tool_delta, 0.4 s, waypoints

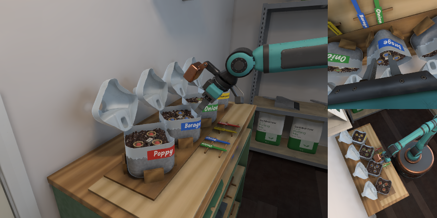R 135 274 712, -49 82 30, -52 0 -85, 32. Camera 436, -1 36 93, 100 2 0

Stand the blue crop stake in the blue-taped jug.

R602464527500500500500
